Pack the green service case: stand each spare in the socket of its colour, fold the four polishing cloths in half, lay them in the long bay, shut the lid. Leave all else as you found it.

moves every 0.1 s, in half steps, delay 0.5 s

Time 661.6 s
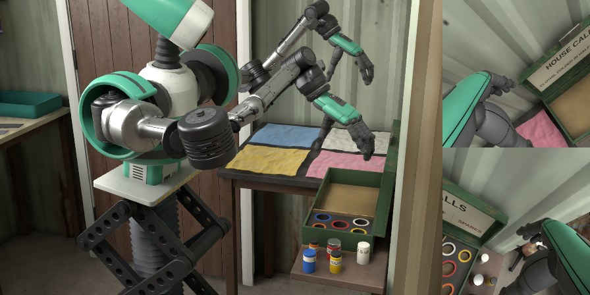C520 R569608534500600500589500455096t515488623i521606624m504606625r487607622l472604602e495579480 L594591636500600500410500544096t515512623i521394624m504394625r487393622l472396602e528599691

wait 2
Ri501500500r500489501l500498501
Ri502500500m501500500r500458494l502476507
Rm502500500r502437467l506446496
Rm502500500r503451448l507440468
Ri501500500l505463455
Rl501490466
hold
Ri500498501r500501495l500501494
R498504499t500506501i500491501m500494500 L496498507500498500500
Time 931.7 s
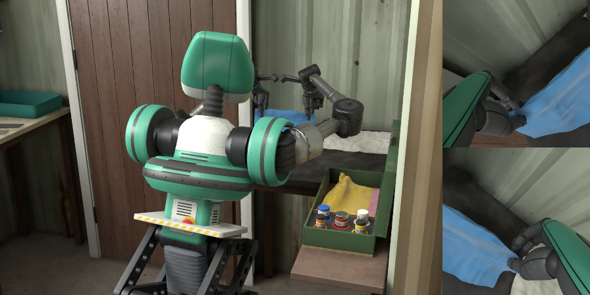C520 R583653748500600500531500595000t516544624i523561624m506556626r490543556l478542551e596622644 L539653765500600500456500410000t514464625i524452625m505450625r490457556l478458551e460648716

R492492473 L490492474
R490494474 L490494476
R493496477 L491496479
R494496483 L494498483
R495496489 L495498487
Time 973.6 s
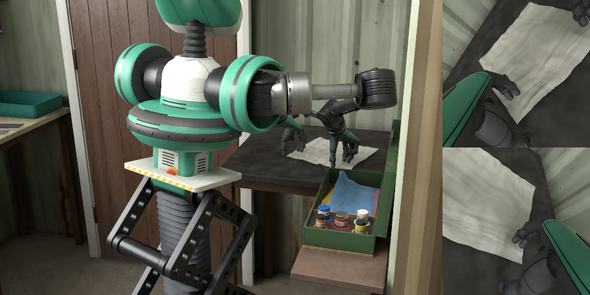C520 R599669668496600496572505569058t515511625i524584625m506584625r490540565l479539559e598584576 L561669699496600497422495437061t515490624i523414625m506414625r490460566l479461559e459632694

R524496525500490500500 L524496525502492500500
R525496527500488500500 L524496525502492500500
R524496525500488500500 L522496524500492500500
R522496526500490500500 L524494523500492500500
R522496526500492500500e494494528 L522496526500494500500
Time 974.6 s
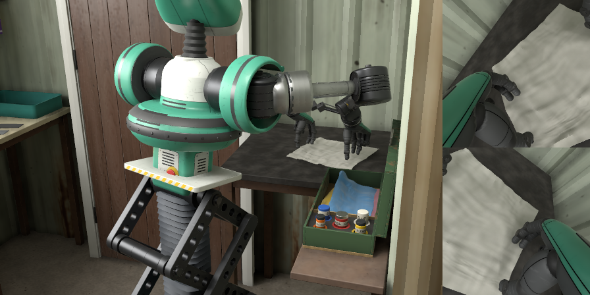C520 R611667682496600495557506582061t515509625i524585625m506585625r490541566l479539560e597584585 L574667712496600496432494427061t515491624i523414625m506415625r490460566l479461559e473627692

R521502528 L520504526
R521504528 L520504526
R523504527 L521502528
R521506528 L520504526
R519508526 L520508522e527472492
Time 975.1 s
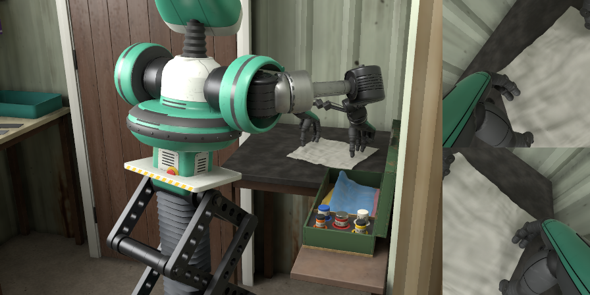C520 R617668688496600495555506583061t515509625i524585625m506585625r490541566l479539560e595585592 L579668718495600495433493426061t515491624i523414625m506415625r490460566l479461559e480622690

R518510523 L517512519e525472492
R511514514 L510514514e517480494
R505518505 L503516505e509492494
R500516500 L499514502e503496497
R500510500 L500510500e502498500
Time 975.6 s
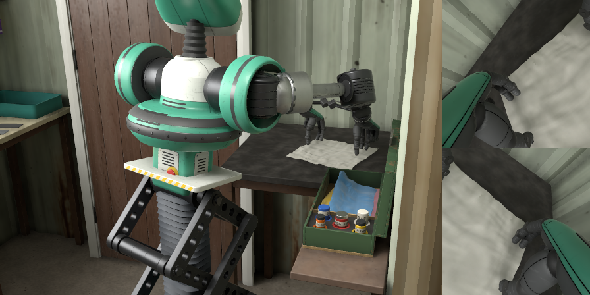C520 R623669697496600496555506583061t515509625i524585625m506585625r490541566l479539560e591589601 L585670726495600495433493426061t515491624i523414625m506415625r490460566l479461559e487617688

R498506500 L500506500e500498500
hold
hold
hold
Li501501500
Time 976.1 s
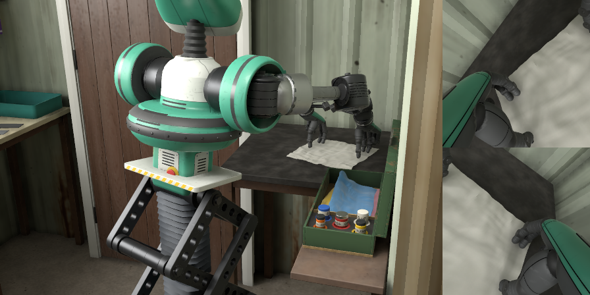C520 R625673699496600496555506583061t515509625i524585625m506585625r490541566l479539560e588593606 L587673728496600496433494426061t515491624i523414625m506415625r490460566l479461559e492612686

hold
Rm501501501 L500502500
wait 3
L500502498
Lm500499501
Rm501502501 L500504500i500501500
L500504500500500500500
hold
R498504500
Li500499500
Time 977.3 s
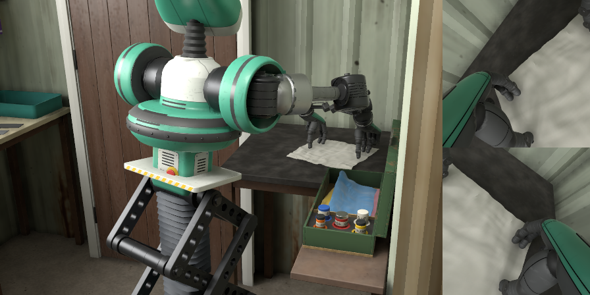C520 R625673699497600496556505583061t515509625i524585625m506584625r490541566l479539560e588594606 L587674728496600496433494426061t515491624i524415625m506415625r490460566l479461559e492612686

L500502500
hold
hold
Rm501502500 L500504500m501499500
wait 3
R498504499m500502500 L498502499
R495504495 L497502497i499500500
R494504493 L495504495
R494504491 L494504491
R492504492m501500501 L494502491i500501500m500502500
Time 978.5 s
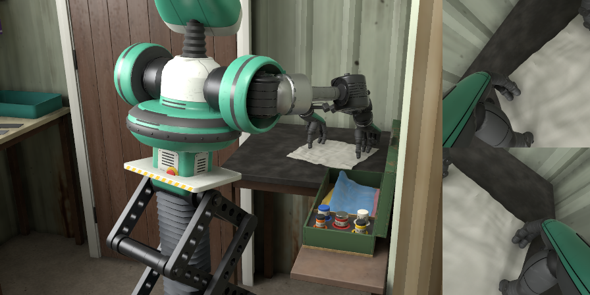C520 R625673699497600496556505583061t515509625i524585625m507585625r490541566l479539560e588594606 L587674728496600497434495425061t515491624i524415625m506415625r490460566l479461559e492612686

R492504492m501498501 L494504491m500504500
R491504490m501496501 L492504492m500505500
R489504490m501494500 L492504492
R489504490m500492500 L492502492m500506500
R491504490m500491500 L492504492
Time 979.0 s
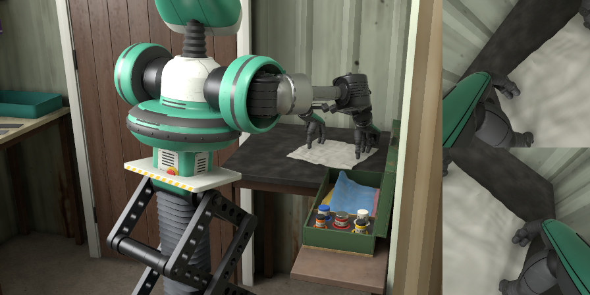C520 R624673698497600496556505583063t515509625i524585625m506589625r490541566l479539560e589593604 L586674727497600497433495425063t515491624i523415625m506411625r490460566l479461559e490614687

R493502489 L492504492m500507500
R493504489m500494500 L492502492
R493504489m499495499 L492502492
R493504489 L492504492
R493502489 L492504494
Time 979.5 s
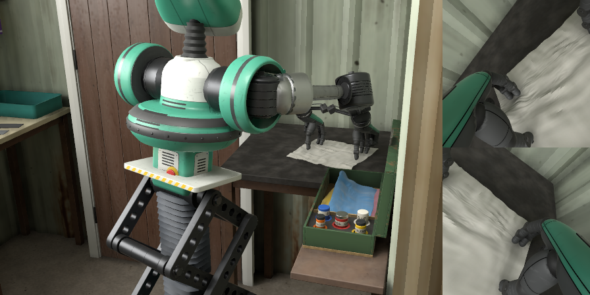C520 R623673696497600497555504583063t515509625i524585625m507588626r490541566l479539560e590592602 L585674725497600497433495426062t515491624i523415625m506413625r490460566l479461559e487616689

R493502489 L492502492
R494502491498500500500 L492502492
R494502491 L492504492
R494502491m500498500 L492504494
R493502489 L492504492m500503500
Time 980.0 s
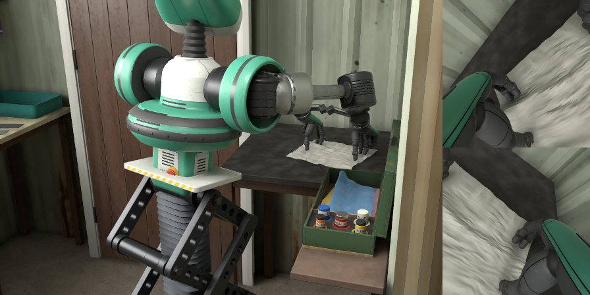C520 R621673694497600496555505583061t515509625i524585625m506584625r490541566l479539560e592591600 L583674723497600497433495426061t515491624i523415625m507415625r490460566l479461559e485617690

R493502489 L492504492
R494502491m500499501 L492504492
R494502491 L492502492m499503500
R494504491 L492502492
R494504491 L494504493
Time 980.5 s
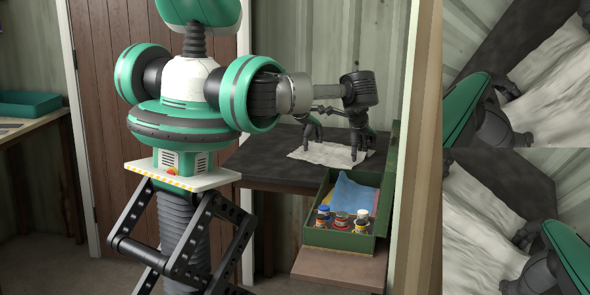C520 R620673693497600496555505583060t515509625i524585625m506584625r490541566l479539560e592590598 L582674721497600497433495426061t515491624i523415625m507416625r490460566l479461559e483619691

hold
Rm500495499
hold
Rm500495499
Lm500503500
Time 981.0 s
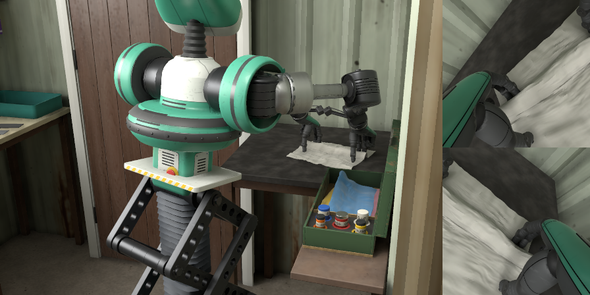C520 R619673691497600496555505583062t515509625i524585625m506587626r490541566l479539560e593589596 L580674719497600496433495426061t515491624i523415625m506415625r490460566l479461559e481620692

Rm500496500
Lm501503499
hold
hold
hold
Lm500501501
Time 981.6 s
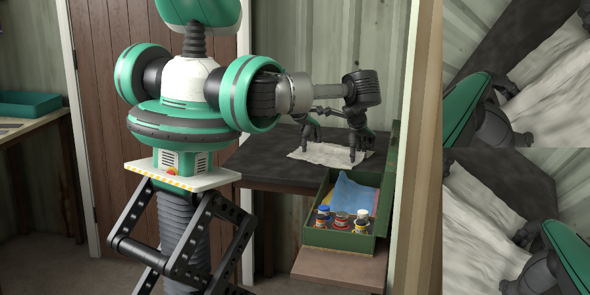C520 R618673690497600496555505583061t515509625i524585625m506585625r490541566l479539560e594589595 L580674719497600497433495426061t515491624i523415625m506415625r490460566l479461559e480620692

R500504498500500500500m500497501 L498502500500500500500m500499501
Lm500498501
R500504498502500500500 L498504500502500500500i501501500
R500504498 Lm499498500
R500504498502500500500 L500504500501500498500m499497500
L500502500501500498500
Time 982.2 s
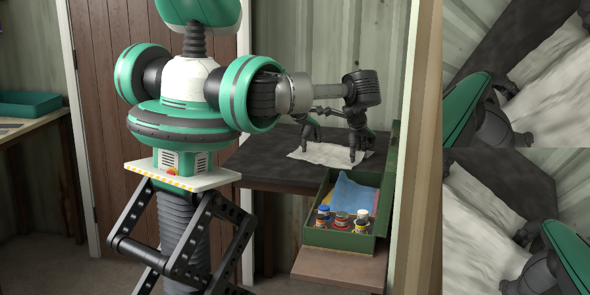C520 R618673690497600496555505583061t515509625i524585625m506585625r490541566l479539560e594589595 L580674719497600496433495426060t515491624i523415625m507417625r490460566l479461559e480620692

hold
R500502500500502500500 L500502502i499500500m500497501
Rm500498500
hold
Rm500498499 Lm500496501
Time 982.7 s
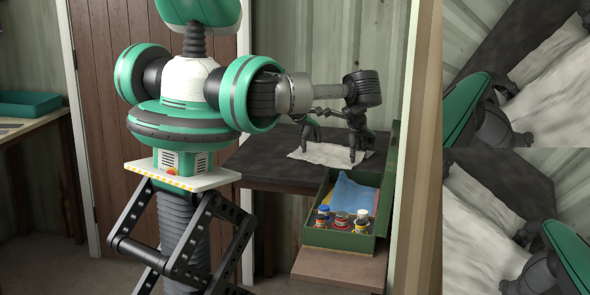C520 R618673690498600498555503583061t515509625i524585625m507584626r490541566l479539560e594589594 L580674719498600498433497426060t515491624i524415625m506417625r490460566l479461559e479621692

hold
Rt500502500i500497500m499496500 Lt500497500i500503501m500501501
R498500499t500505500i500495500m500495500 L498502500t500495500i500505500m500504500
Ri500495500 Lm500505500
R497500497t500504500i500495500m500495500 L498502499t500496500i500504500m500505500
R497500497t500504500i500495500m500495500 Lt500496500i500505500m500505500
R497500497t500504500i500495500m500495500 L497500497t500496500i500505500m500505500
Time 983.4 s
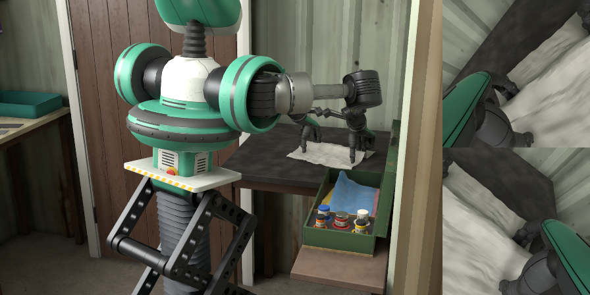C520 R618674690499600498556502583061t515509625i524585625m507584625r490541566l479539560e594589594 L580674719499600498433498426060t515491624i523415625m506416625r490460566l479461559e479621692

R497500497t500504500i500495500m500495500 Lt500496500i500505500m500505500
R497500497t500504500i500495500m500495500 L498502499t500496500i500505500m500505500
R497500497t500504500i500495500m500495500 L498500499t499496500i500505500m500505500
Rt500504500i500495500m500495500 Lt499496500i500505500m500505500
Rt500504500i500495500m500494500 Lt500496500i500505500m500506500
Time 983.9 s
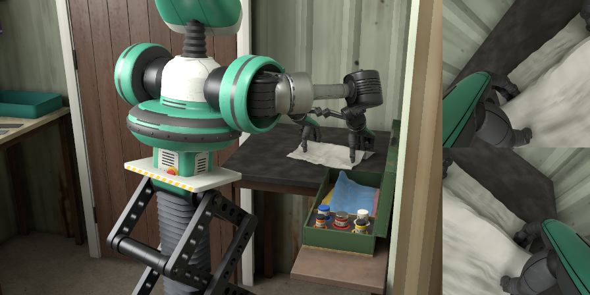C520 R618674690499600498556502583049t515514625i524578625m507580625r490541566l479539560e594589594 L580674719499600498433498426050t515485624i523421626m506420625r490460566l479461559e479622692

R500502498t500505500i500495500m499494500 Lt500496500i500505500m500506500
Rt500505500i500495500m499494500 Lt500496500i500506500m500506500
Rt500505500i500495500m500494500 Lt500495500i500506500m500506500
Rt500505500i500495500m500494499 L500502498t500495500i500506500m500506500
Rt500505500i500495500m500493499 Lt500495500i500506500m500507499
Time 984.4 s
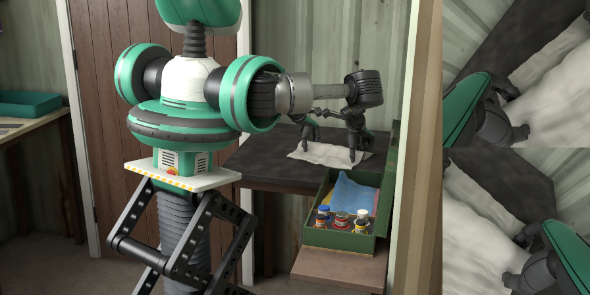C520 R617674689499600498556502583035t515521625i524569625m507574626r490541566l479539560e594588593 L579674718499600498433498426036t515478625i523429626m506425626r490460566l479461559e478622692

Rt500505500i500495500m500494499 Lt500495500i500506500m500507499
Rt500505500i500495500m500494500 L498502500t500495500i500506500m500507499
R500500500t499505500i500494500m500495500 Lt500495500i500507500m500506500
Rt499506500i500493500m500495500 Lt500495500i500508499m500505500
Rt500506500i499492499m500494500 L500502498t500495500i500509499m500505500
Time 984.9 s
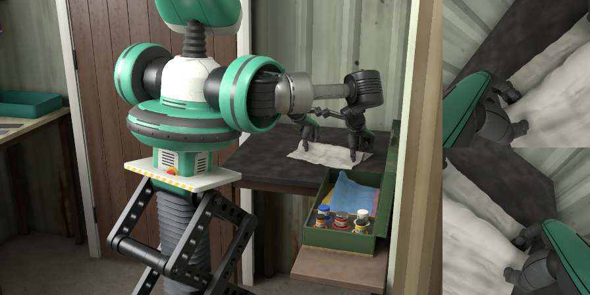C520 R617674689499600499556502583021t515528625i524561625m507567626r490541566l479539560e594588593 L580674718499600498433498426022t515472625i523438626m507431626r490460566l479461559e478622692

Rt500506500i499491498m500495500 Lt500494500i499503499m500506500
Rt500506500m500494500 Lt500494500m500506500
Rt500508499m500494499 Lt500493499i499500499m500506499
Rt500505499i499497499m500493499 Lt500491499m499506499
Rt500507498i499496499m499497499 Lt500494499m499507499
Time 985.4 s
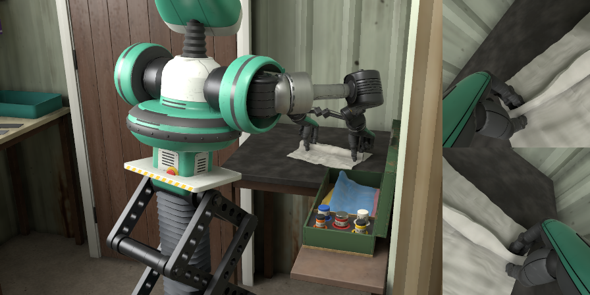C520 R617674689499600498556502583006t515536625i525555627m507559625r490541566l479539560e594588593 L579674718499600498433498426006t515464625i524446626m507441625r490460566l479461559e478622692

Rt501512496i498494498m499495497r500500498l500500498 Lt500493497i499504499m499504498
Rt501516494i497492497m499493496r500500497l501500497 Lt501488495i499507498m499506496r500500498l500499498
Rt501516495 Lt501485495i499508498m499507496r500500497l501500497
Rm499494497r500500497l501501497 Lr500500497l501499497
Rr500500497 Lr500500497l501499497
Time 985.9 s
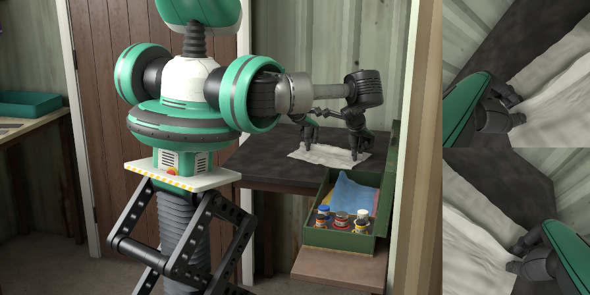C520 R617673689499600498556502583000t515537626i525551626m507554627r490541566l479539560e594588593 L579674718499600498433498426000t515461626i524445626m507446627r490460566l479461559e478622692

Rr500500497l500500498 Lr500500497
Rr500500497l500500498 Lr500500497l500500498
Rt502520493i497489496m500492496l500500498 Lt502481493i497508497m500509496r500500497l500500498
Rt502521492r500501497l500501498 Lt502480492i497509496m500510495l500500498
Rl500501498 Lr500499498l500499498
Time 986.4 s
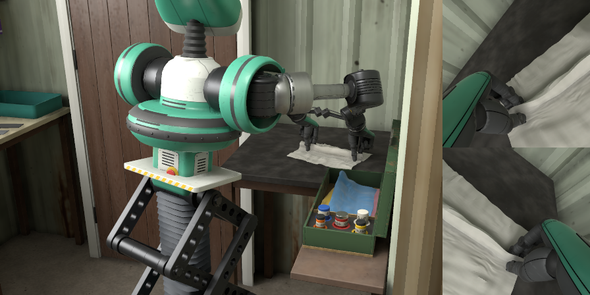C520 R617674689498600498556502583000t515538626i524551626m506553626r490541562l479540556e594588593 L579674718498600498433498426000t515461626i524448626m506447626r490460563l479460556e478622692

Lt502480492r500499498
R500500500r499501498l500501499 L500498500l500499499
R500496500l500501499 L500494500r500499499l500499499
R500490500r499501499 L500490500
R500484500r500501499 L500484500502500500500r499499499
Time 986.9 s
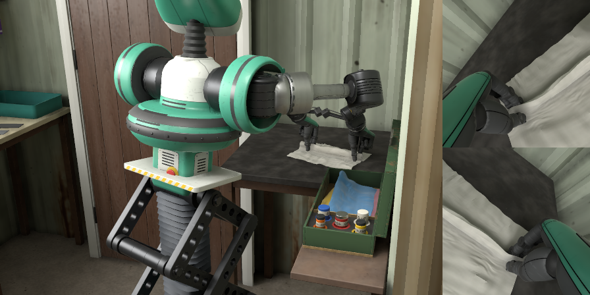C520 R617674689498600498556502583000t515538626i525551626m507553626r490541558l479540553e594588593 L579674718498600498433498426000t515461625i524448626m507447626r490460558l479460553e478622692

R498480500502500500500 L500480500r499499499
R498478499 L500476500r500498499
R498476500501500498500 L500476498501500498500
R500476500 L500476498r500499500
R498476500 L500478498
R500478498 L500476498
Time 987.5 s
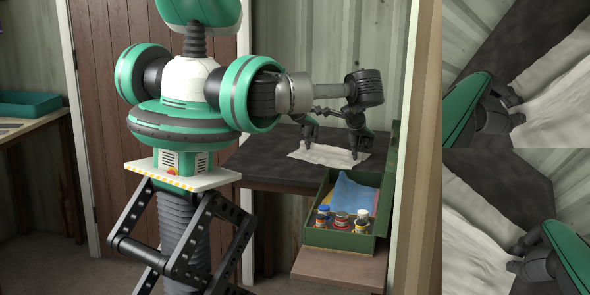C520 R617672689498600498556502583000t515538626i525551626m507553625r490542556l478542551e595588593 L579673718498600498433498426000t515461625i524448625m508447626r490458557l478458551e478622693

R498478499 L500478498
R498478499502498500500 L500478498
R498476499 L500476498
R498478499500500500500 L498476499
R498478499 L498478499
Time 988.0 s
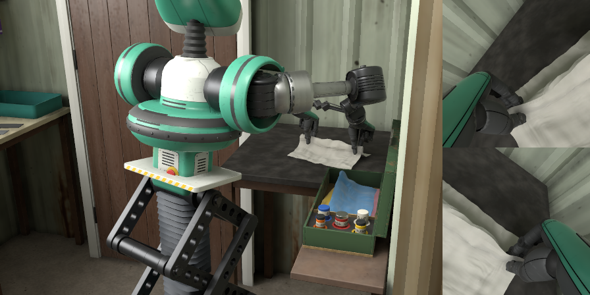C520 R617666689500600499556501583000t515538626i525551626m507553625r490543556l478542551e595585591 L579666718500600500433500426000t515461625i524448625m508447626r490457556l478458551e477620694

R497478497 L497478497
R497476497 L495476497
R495478495 L495478497
R493478496 L495478495
R493478496 L493480496
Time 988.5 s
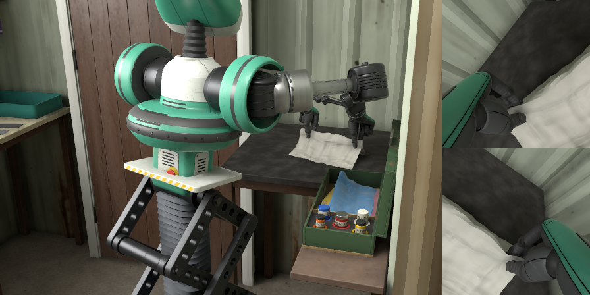C520 R616661689500600500555500583000t515538626i525551626m507553625r490543556l478542551e596582589 L579661717500600500433499426000t515461625i524448625m508447626r490457556l478458551e477619695

R493480496 L491480496
R491482496 L490480494
R490480494 L490480494
R488480495 L490480494
R488482493 L488482493e490492511
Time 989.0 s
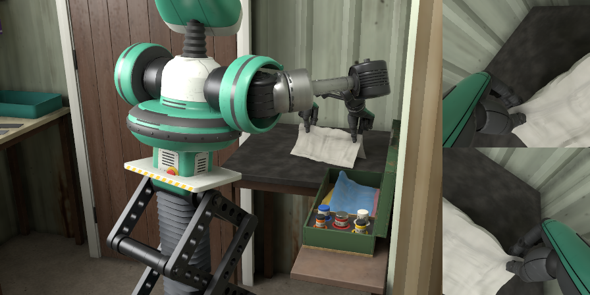C520 R615655688500600500555500583000t515538626i525551626m507553625r490543556l478542551e596580586 L578655717500600500433499426000t515461625i524448625m508447626r490457556l478458551e477618696

R488484493 L486482493
R490484494 L488484493
R488486495 L490486494
R491488496 L493488496
R495492497 L493492497
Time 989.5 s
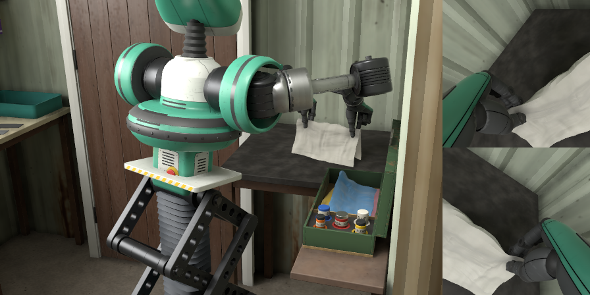C520 R613650687500600500555500583000t515538626i525551626m507553625r490543556l478542551e597578584 L576650715500600500433499426000t515461625i524448625m508447626r490457556l478458551e475617697

R498496499
hold
L500498500
hold
hold
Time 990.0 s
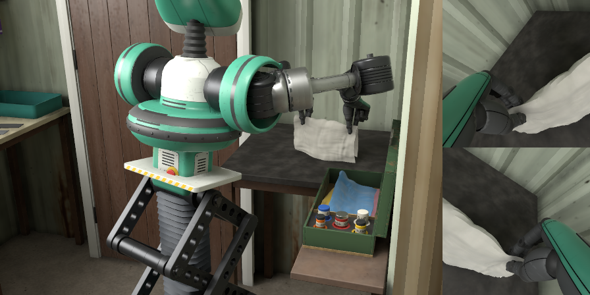C520 R610647685500600500556500583000t515538626i525551626m507553625r490543556l478542551e597576582 L573646714500600500433500426000t515461625i524448625m508447626r490457556l478458551e473616699

L500500500502500500500
hold
hold
hold
hold
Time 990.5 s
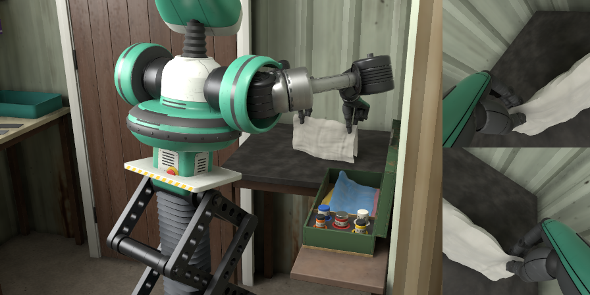C520 R610646685500600500555500583000t515538626i525551626m507553625r490543556l478542551e597576582 L573646714500600500433499426000t515461625i524448625m508447626r490457556l478458551e473616699

hold
hold
hold
hold
hold
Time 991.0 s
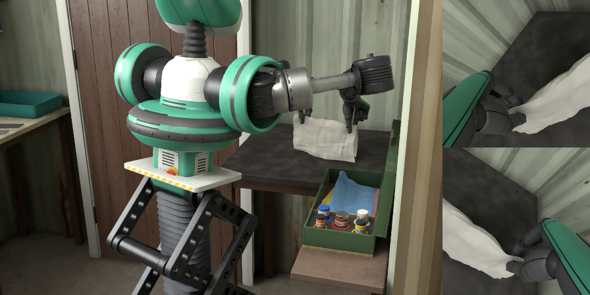C520 R610646685500600500555500583000t515538626i525551626m507553625r490543556l478542551e597576582 L573646714500600500433500426000t515461625i524448625m508447626r490457556l478458551e473616699

hold
hold
hold
hold
hold
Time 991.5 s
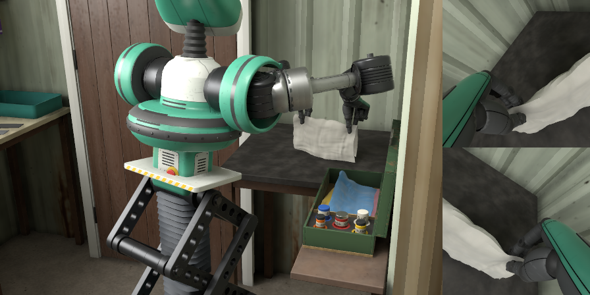C520 R610646685500600500555500583000t515538626i525551626m507553625r490543556l478542551e597576582 L573646714500600500433500426000t515461625i524448625m508447626r490457556l478458551e473616699

hold
R491494498500502498500 L494494499500502500500
R483488496501504498500 L488490501
R471482492501506498500 L480486501501506498500
R461478491502508500500e499484494 L474482502501508498500
R453474491502510500500e498480492 L469478501501508498500
R450474489501510498500e498484499 L467476501501508498500
R449476485501512498500e499486494 L465478500502510500500
R449478483501514498500e499488496 L465478498502512500500
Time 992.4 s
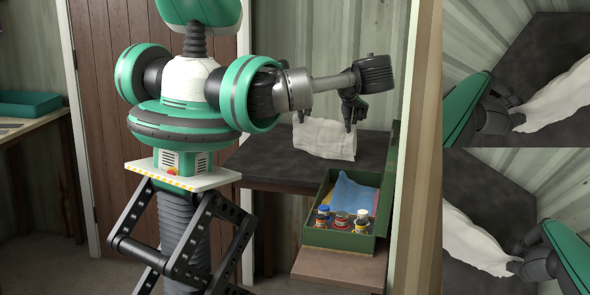C520 R608645685501600500557500582000t515538626i525551626m507553625r490543556l478542551e597575581 L572645714500600500433500426000t515461625i524448625m508447626r490457556l478458551e472616700

R448480479501514498500e498484499 L464480496503514497500
R447484477501512498500e498490500 L464482494503514497500
R447480477503512497500e497488503 L464478494501514498500
R447486475501514498500 L463484490501514498500
R449484475501514498500 L465482490501516498500
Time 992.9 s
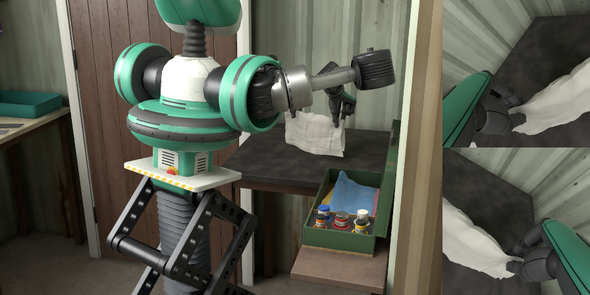C520 R598640682502600502563497578000t515538626i525551626m507553625r490543556l478542551e596572580 L565640714502600502428503431000t515461625i524448625m508447626r490457556l478458551e463616703

R449486475501514498500 L464486488501516498500
R448486473501514498500 L464484486501514498500
R450488473501514498500 L464486486503514497500
R456490478501512498500 L470486486501514498500
R463490482500510498500 L475490489501512498500
